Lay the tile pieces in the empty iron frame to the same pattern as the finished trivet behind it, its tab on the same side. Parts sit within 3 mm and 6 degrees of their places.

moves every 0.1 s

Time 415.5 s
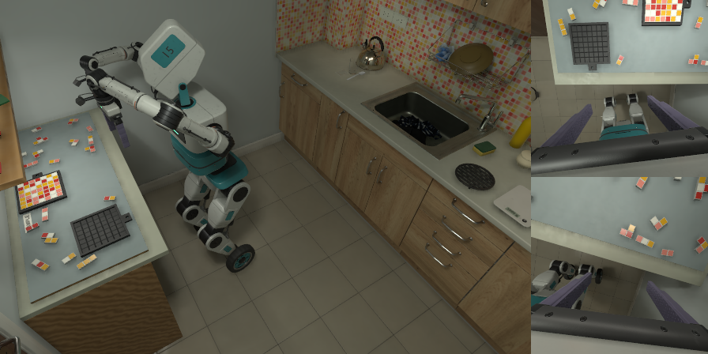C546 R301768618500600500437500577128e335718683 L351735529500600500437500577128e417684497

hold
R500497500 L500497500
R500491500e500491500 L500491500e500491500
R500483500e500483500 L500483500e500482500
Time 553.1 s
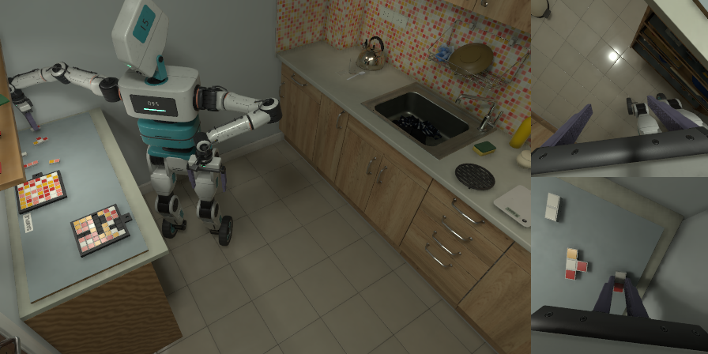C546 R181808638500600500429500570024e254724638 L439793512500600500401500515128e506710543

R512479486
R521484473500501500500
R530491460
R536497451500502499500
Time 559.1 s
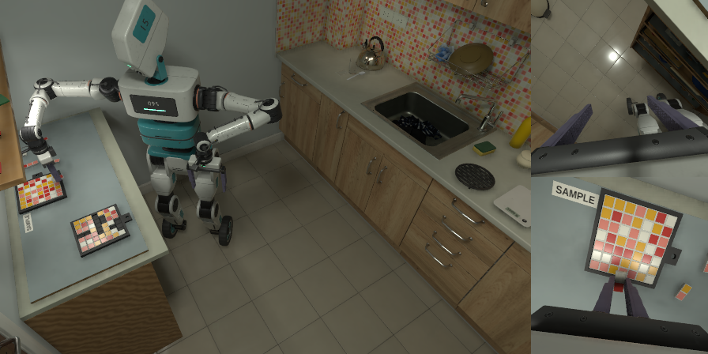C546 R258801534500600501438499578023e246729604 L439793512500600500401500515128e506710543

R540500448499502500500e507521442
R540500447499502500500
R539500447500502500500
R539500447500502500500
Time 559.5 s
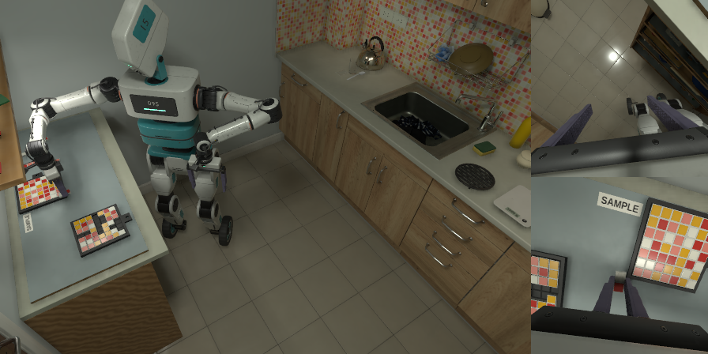C546 R275801511500600500440500580023e251738578 L439793512500600500401500515128e506710543

R540500447499502500500
R540500448498502500500
R540500448499502500500
R540500448499502500500
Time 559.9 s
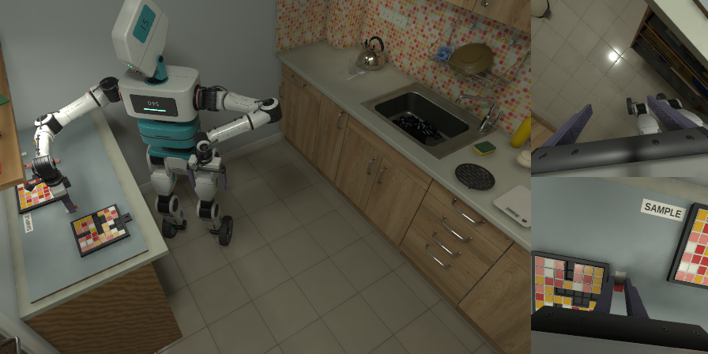C546 R295801485500600501444499583023e266741554 L439793512500600500401500515128e506710542

R539500448
R534502453498501500500e546492463
R528504461499502500500
R518506474
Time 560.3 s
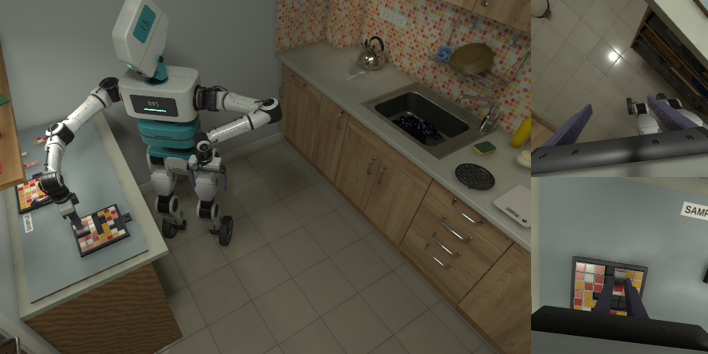C546 R310802465500600501446499584023e288739536 L439793512500600500401500515128e506710543

R509508487
R502507495
R500505498
hold
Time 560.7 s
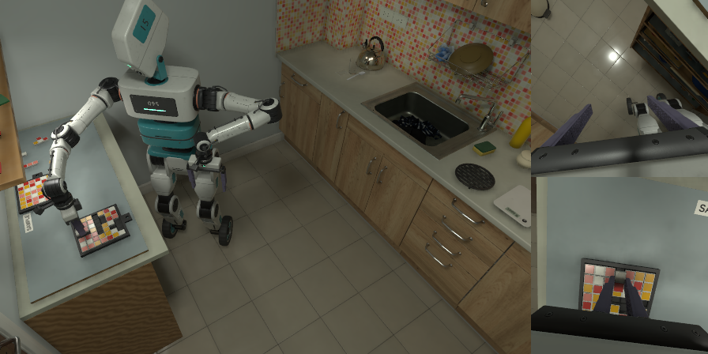C546 R312805461500600500446500584023e292739534 L439793512500600500401500515128e506710543

hold
hold
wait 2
R500503500
R500505500
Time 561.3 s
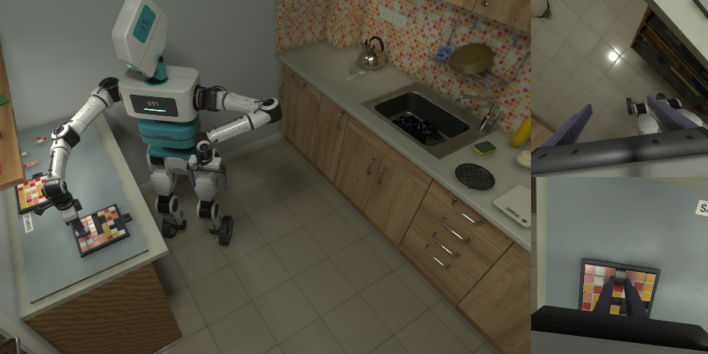C546 R312805461500600500446500584023e292739534 L439793512500600500401500515128e506710543

R500506500
R500506500
R500506500
R501505500499499500510
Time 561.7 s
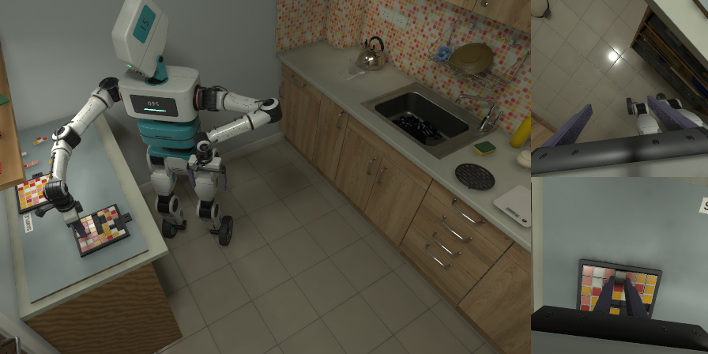C546 R312808461500600500446500584023e293740534 L439793512500600500401500515128e506710543

R501503500500499500509
R499500500500500500500
hold
R500500500
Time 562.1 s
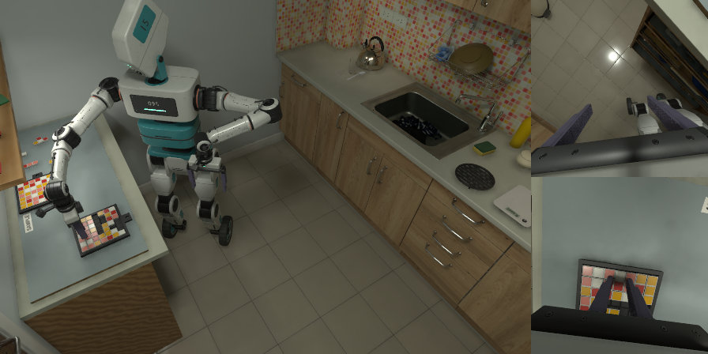C546 R312808461500600500446500584032e292741534 L439793512500600500401500515128e506710543

hold
hold
hold
R500496500
R499492501
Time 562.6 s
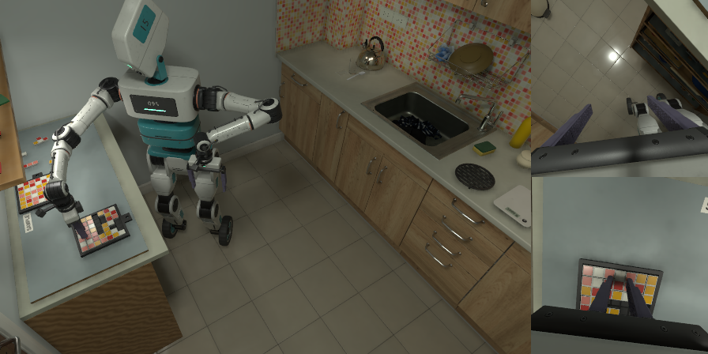C546 R312807461500600500446500584032e292741534 L439793512500600500401500515128e506710543

R496489506500503500500
R491489513500506500531
R482492524500512500500
R474495536500517500500
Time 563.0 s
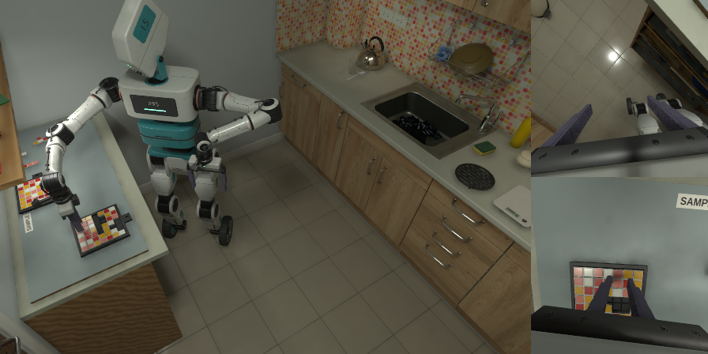C546 R308804467500600499454500589036e284741539 L439793512500600500401500515128e506710543

R468498545501521499500e452504537
R464500550501524499500
R463501552501525500500
R463500552501525500500
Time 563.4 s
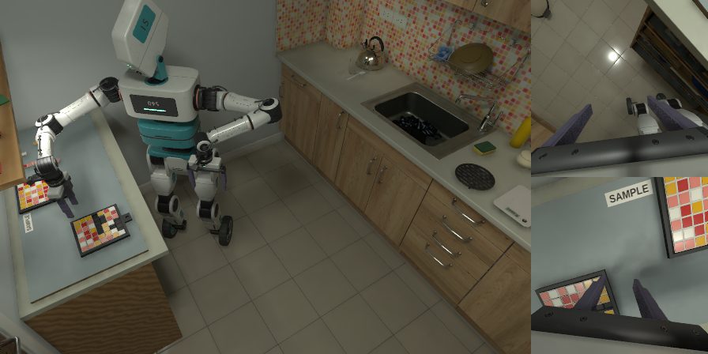C546 R291803491499600499491501600063e264743557 L439793512500600500401500515128e506710543

R463500552501525499500
R463501552501525499500
R462501552501525500500
R462500552501525500500
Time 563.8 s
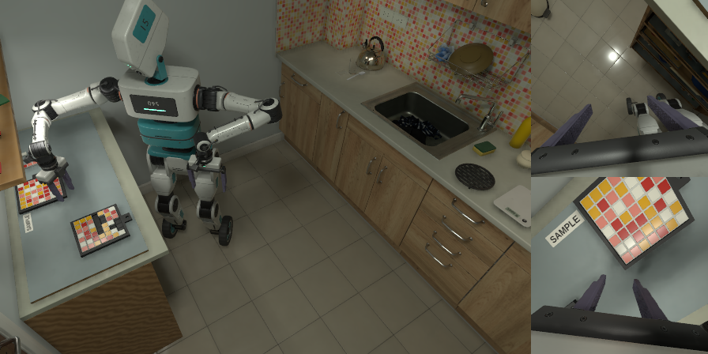C546 R275803514500600499529501596063e250740582 L439793512500600500401500515128e506710543

R463500552501525500500
R463500551500525500500
R463500551500524499500
R463500552501524499500
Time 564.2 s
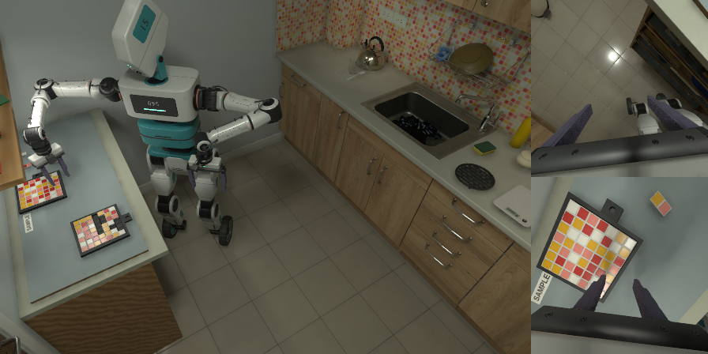C546 R259803536500600499562501578063e246728608 L439793512500600500401500515128e506710543

R463500552501524500500
R463500551501525500500e511468546
R463500551500525500500e515473543
R464500550500524500500
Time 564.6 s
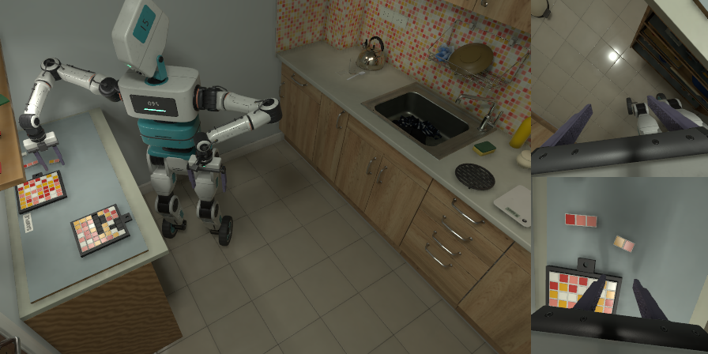C546 R243803559500600499587500550063e251713628 L439793512500600500401500515128e506710543

R469502544501520500500
R474504535501516500500
R483506522501511500500
R491507511500506500500
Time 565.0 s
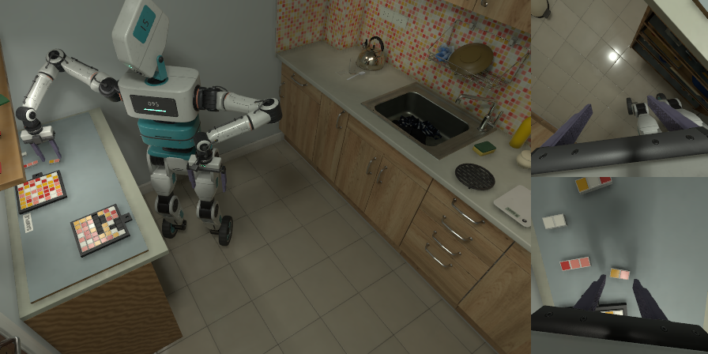C546 R234805572501600500595500530063e256707637 L439793512500600500401500515128e506710543

R497507504
hold
R500502500
hold
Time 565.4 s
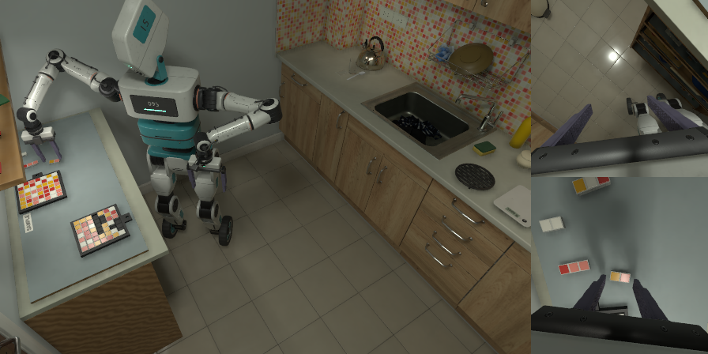C546 R233807573500600500596500529063e256707637 L439793512500600500401500515128e506710543

hold
hold
R501505500
R501510501
R500511501
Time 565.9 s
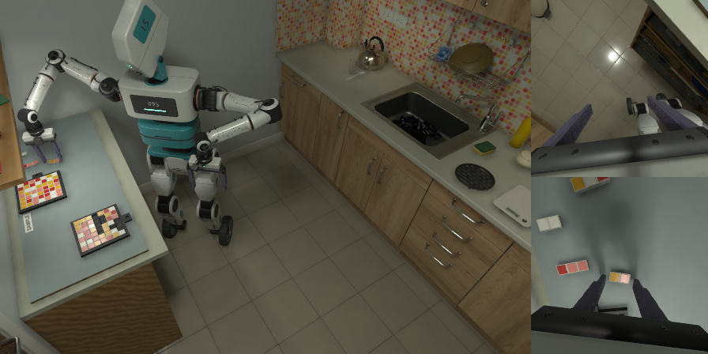C546 R234809573500600500596500529063e255707636 L439793512500600500401500515128e506710543

R500510500
hold
hold
hold
R500500500500500500476
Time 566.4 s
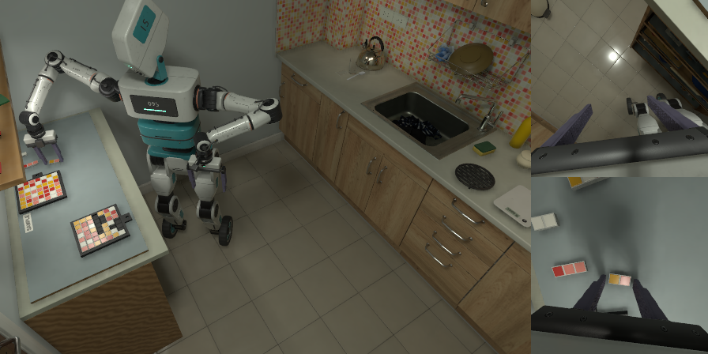C546 R234812573500600500596500529063e255708635 L439793512500600500401500515128e506710543

hold
hold
hold
hold
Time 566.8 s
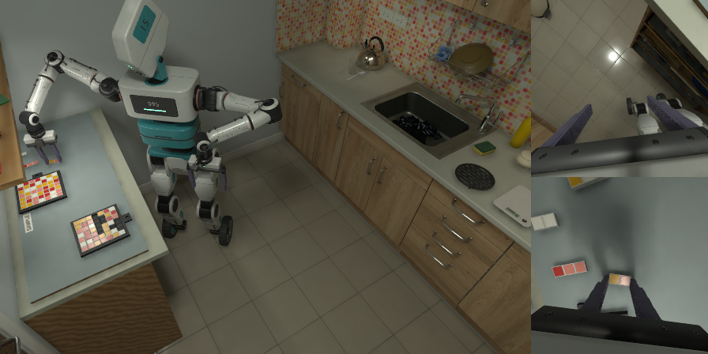C546 R234812573500600500596500529048e255708635 L439793512500600500401500515128e506710543

hold
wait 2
R500493500
R501486500
R505480495500497500500
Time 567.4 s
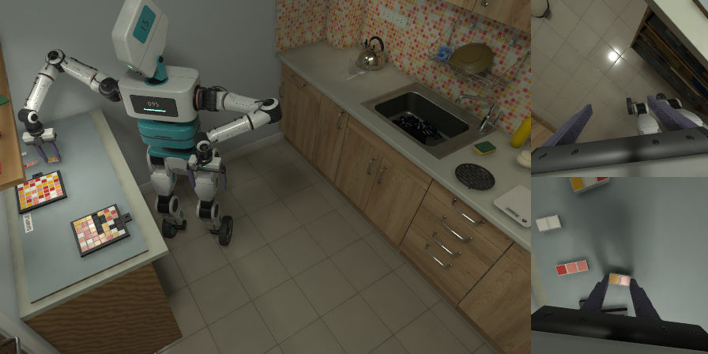C546 R234808573500600500595500530048e256707636 L439793512500600500401500515128e506710543

R510479489500493500500
R521483478500487500500
R531490467500481500500
R538496460501476500500
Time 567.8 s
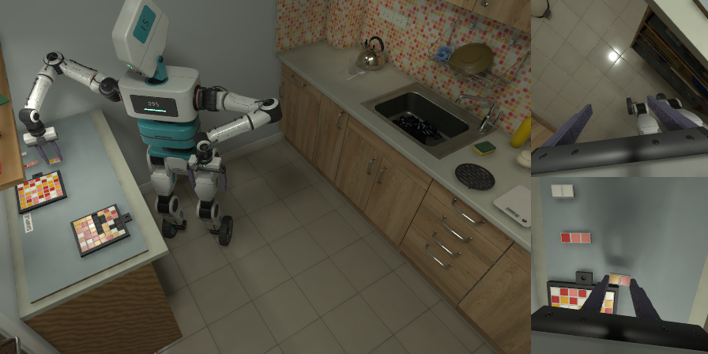C546 R244801561500600500586500551048e254708634 L439793513500600500401500515128e506710543

R542500456500474500500
R544501454500473500500
R544500454500473500500
R544500454500473500500
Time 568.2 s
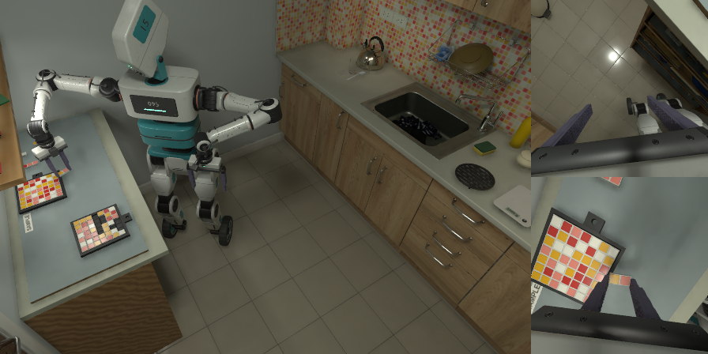C546 R263801542500600501558500581048e247721616 L439793512500600500401500515128e506710543

R544500454499473500500e496536446
R544500453499472500500
R544500453499472500500
R544501454500473499500
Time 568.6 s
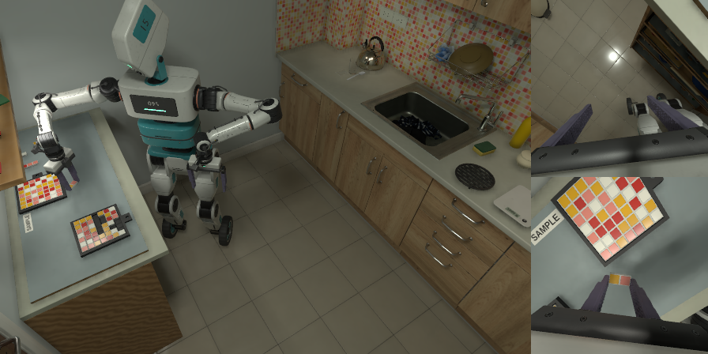C546 R282801521500600500520500598048e248736591 L439793512500600500401500515128e506710543

R544500454500473500500
R544500455500473500500
R544500455499473500500e529509446
R544500454499473500500e533505449
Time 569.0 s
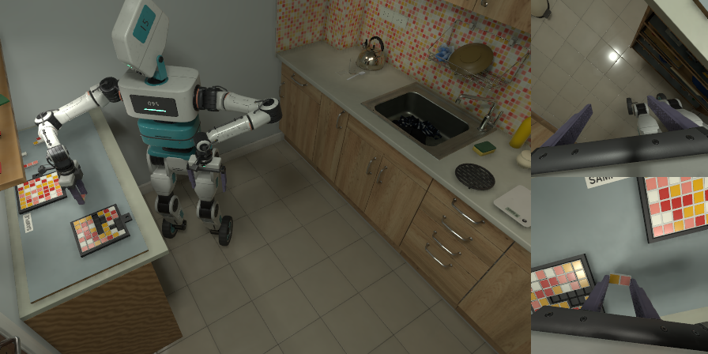C546 R301801501500600501479499598048e259744565 L439793512500600500401500515128e506710543

R543500455499474500500e536503453
R538502461499477499500e534500461
R530504468499481499500
R519506480499488500500
